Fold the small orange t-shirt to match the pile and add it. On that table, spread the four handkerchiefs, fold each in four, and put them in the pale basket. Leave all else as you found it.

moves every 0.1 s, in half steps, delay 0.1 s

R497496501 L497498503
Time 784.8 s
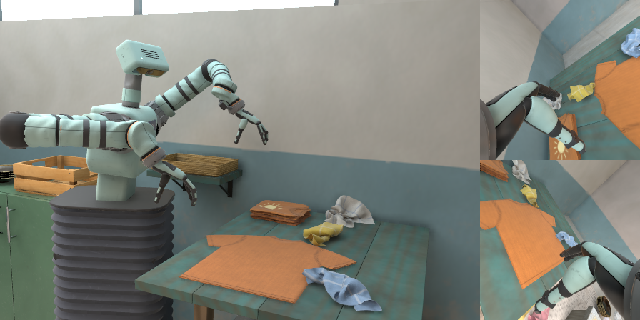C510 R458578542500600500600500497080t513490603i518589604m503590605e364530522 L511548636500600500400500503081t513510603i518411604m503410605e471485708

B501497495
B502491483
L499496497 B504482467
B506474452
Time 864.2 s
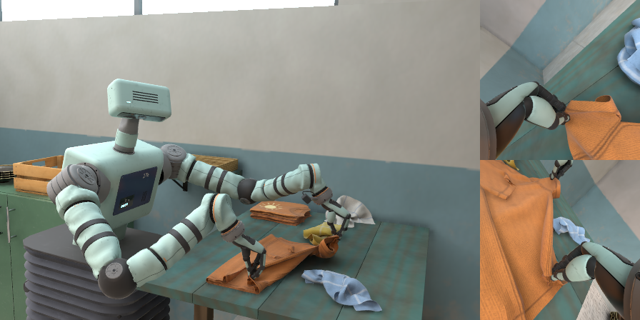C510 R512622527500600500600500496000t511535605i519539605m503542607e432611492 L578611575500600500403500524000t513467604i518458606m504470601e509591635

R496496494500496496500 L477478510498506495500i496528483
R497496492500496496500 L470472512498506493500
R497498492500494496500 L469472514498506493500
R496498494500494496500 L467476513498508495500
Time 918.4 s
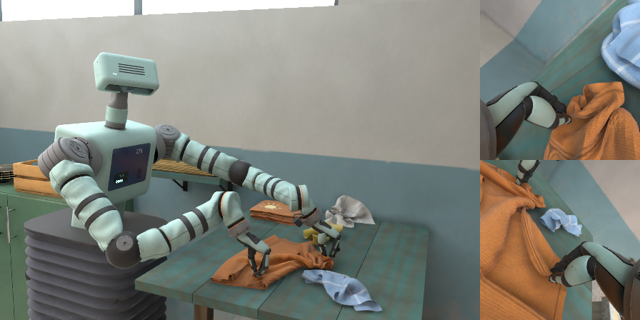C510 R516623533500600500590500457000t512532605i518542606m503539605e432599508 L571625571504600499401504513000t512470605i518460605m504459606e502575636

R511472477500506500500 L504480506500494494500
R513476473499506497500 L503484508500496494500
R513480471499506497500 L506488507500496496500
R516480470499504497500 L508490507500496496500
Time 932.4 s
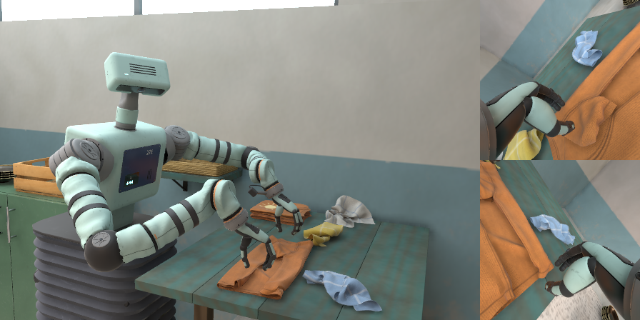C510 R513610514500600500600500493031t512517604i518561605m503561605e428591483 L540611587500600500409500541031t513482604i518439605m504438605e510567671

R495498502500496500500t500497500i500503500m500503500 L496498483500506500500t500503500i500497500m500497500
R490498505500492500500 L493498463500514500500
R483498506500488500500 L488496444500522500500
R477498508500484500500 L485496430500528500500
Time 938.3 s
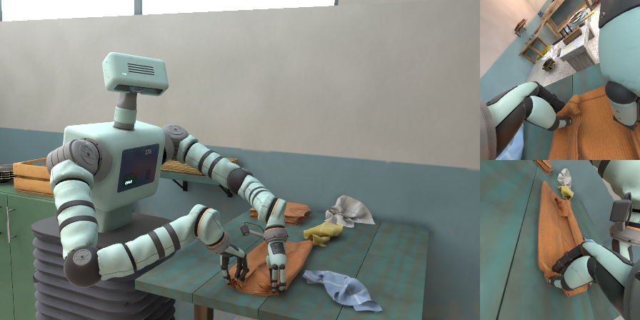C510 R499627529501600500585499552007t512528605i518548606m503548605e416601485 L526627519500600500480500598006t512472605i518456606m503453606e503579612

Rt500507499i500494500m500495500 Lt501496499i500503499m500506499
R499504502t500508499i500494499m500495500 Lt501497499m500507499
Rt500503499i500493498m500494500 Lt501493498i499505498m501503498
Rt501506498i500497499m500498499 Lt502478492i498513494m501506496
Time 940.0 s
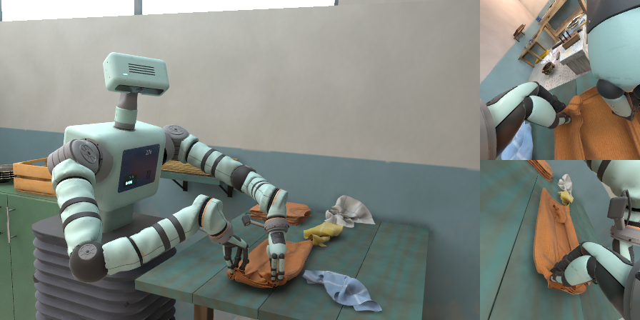C510 R500619531499600499583501556000t512533605i518541605m504544605e422596483 L526619521501600498486502599001t513470605i518458606m504456606e506575616

R505466515498490506500 L502466516496508500500
R503472514499492504500 L501474513496508500500
R500480511499496502500 L500482511
L500490506498502499500
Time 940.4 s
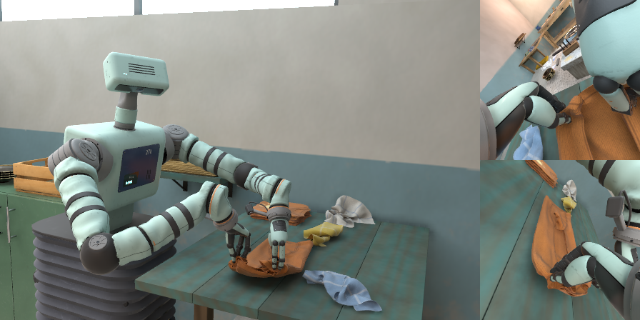C510 R501613533496600497579504561000t512533605i518541605m504544605e427592483 L527613524500600495492505600001t513470605i518458606m504456606e508574620

hold
hold
hold
hold
R499486508497496501500 L502486507500504500500
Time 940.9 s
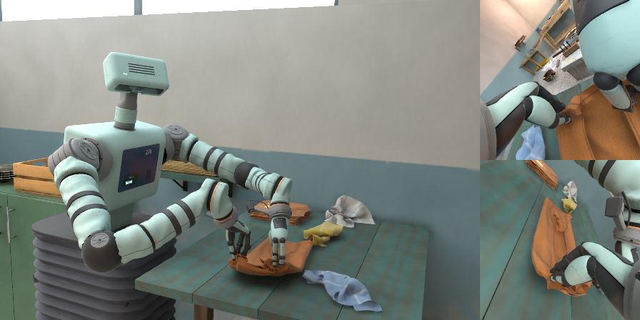C510 R501613533496600498579505561000t512533605i518541605m504544605e427591483 L527612524501600495492505600001t513470605i518458606m504456606e508574620

R500474517497492503500 L504474512498508499500
R503462525497490503500 L509462521496510500500
R505456532497486503500 L513456527494514500500
R505456536496484505500 L514454529494516500500
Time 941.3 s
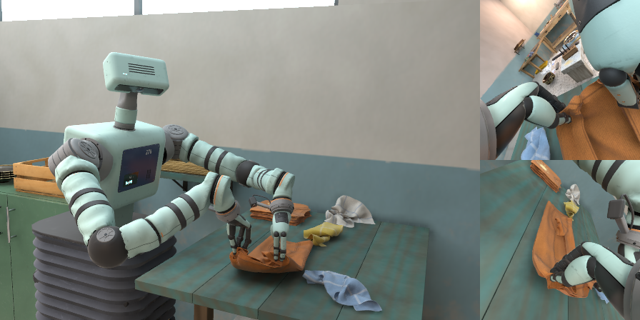C510 R502607537495600495575507566000t512534605i518541605m504544605e433586484 L529607527500600493499507600001t513470605i518458606m504456605e510572624

R507456537496486505500 L516456532494516500500
R508460540497484503500 L517460534493516502500
R511462543497484503500e547474529 L516464536495516502500
R513464544494484504500e549472534 L517466539493516502500
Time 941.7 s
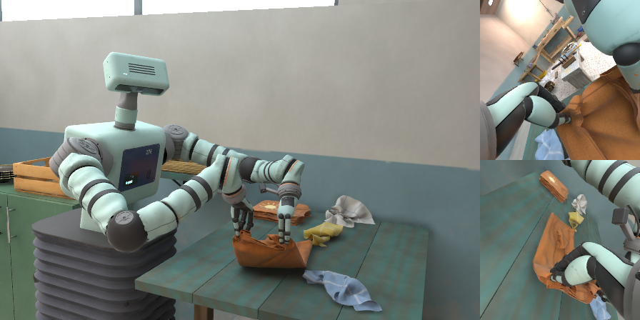C510 R504598546492599491565512575000t512534605i518541605m504544605e443578488 L533598534499599488511513599001t513470605i518457606m504456605e512570629

R513468544494482504500 L518470541493516502500
R511476539497486503500 L514476536496514500500
R508484529497490501500 L510482525496510500500
R503490514 L502490511497506501500
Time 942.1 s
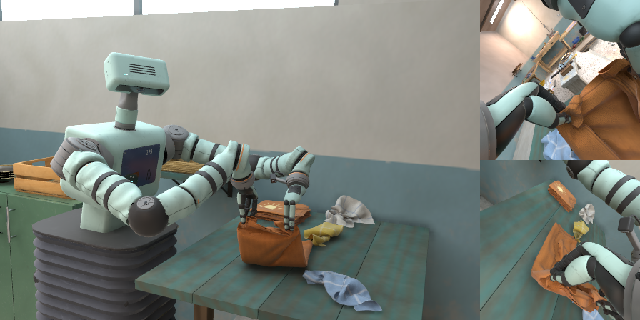C510 R507593554490599486556517581000t512534605i518541605m504544605e451572494 L536592541496599483522517596001t513470605i518457606m504456605e513569634

R499494504
L498496499
hold
hold
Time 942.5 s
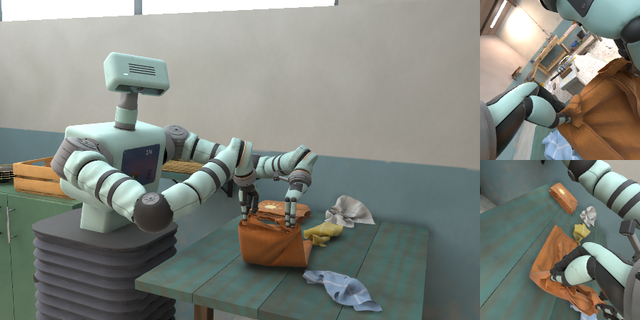C510 R507592555491599486555517582000t512534605i518541605m504544605e452572495 L537592542496598483524518596001t513470605i518457606m504456605e513569634

hold
L496498500
hold
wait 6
B500502500
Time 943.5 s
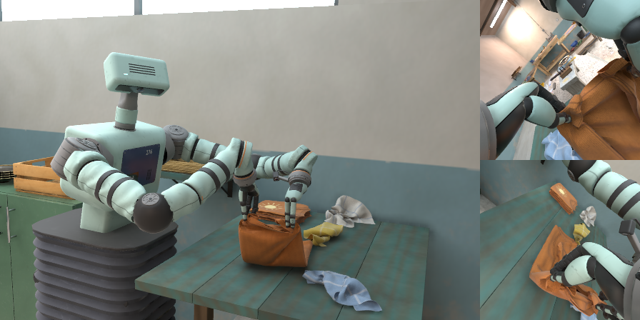C510 R507592555491599486555517582000t512534605i518541605m504544605e452572495 L537592542496598483523518596001t513470605i518457606m504456605e513569634

B500511500
B500526500
R502498511497500501500 B500540500
B500549500
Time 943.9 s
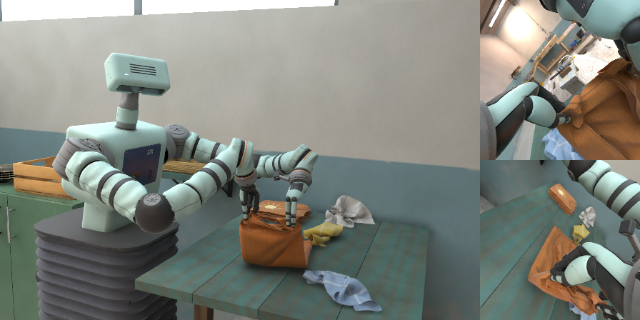C510 R510592561491599487555516582000t512534605i518541605m504544605e456572505 L539592547496599484524517596001t513470605i518457606m504456605e517569644

R502496511 B500553500
B500551500
B500544500
B500532500
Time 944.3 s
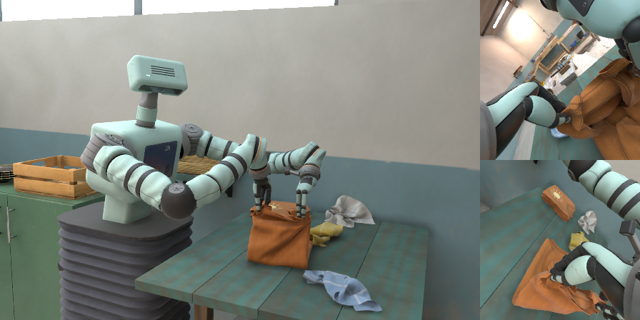C510 R520592584490598485555518582000t512534605i518541605m504544605e465572524 L550592571495598482523518595001t513470605i518457606m504456605e526569663

B500517500
hold
hold
hold
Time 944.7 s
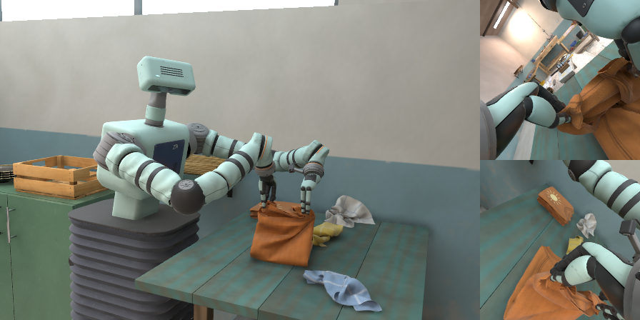C510 R522592589491598485555517582000t512534605i518541605m504544605e466572528 L552592576496598483523518596001t513470605i518457606m504456605e528569667

hold
hold
hold
hold
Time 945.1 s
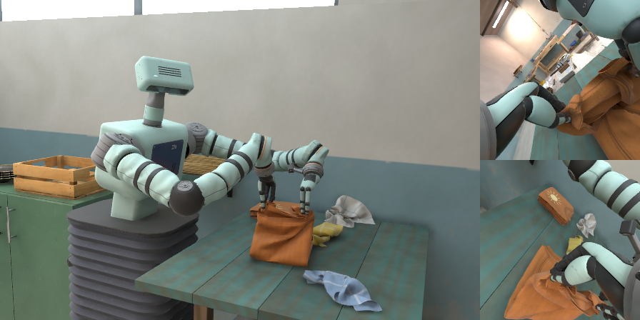C510 R522592589491598485555517582000t512534605i518541605m504544605e467572528 L552592576496598483523518596001t513470605i518457606m504456605e528569667

hold
R500502506497498501500 L499502508497502501500
R504510519492494503500 L505510519493506502500
R510518530489492506500 L510518530490508503500
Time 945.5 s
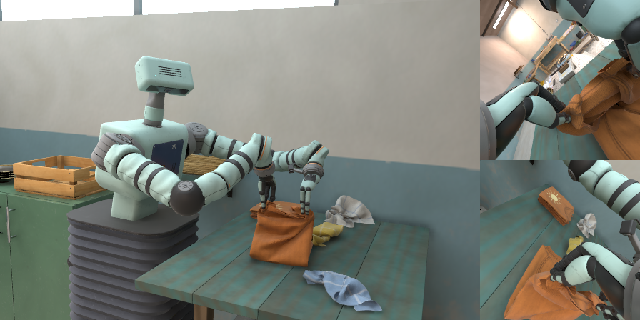C510 R522593590490598484554519582000t512534605i518541605m504544605e468571530 L552593577495598481525519595001t513470605i518457606m504456605e528571669

R512524535486490508500 L512524535488510504500
R512526535486488508500 L514528536486512503500
R510528534486488508500 L512530535488512504500
R509530531484488507500 L509530531488510504500
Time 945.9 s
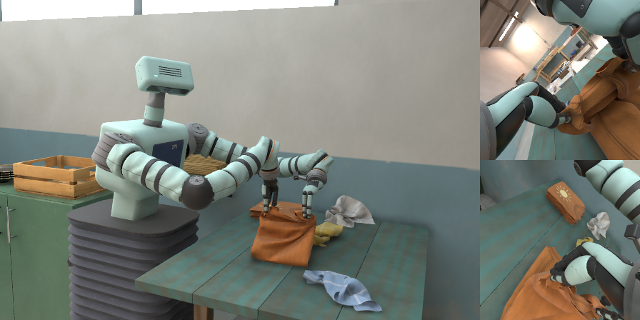C510 R525599597485595473545531584000t512534605i518541605m504544605e474570540 L555599584491596473532529590001t513470605i518457606m504456605e526578674

R510532530486490508500 L508530529488510504500
R508532529487490506500 L507532526487510506500t505459475
R507534526488490504500 L507536526489510506500
R508536524488490504500 L508536524490510505500
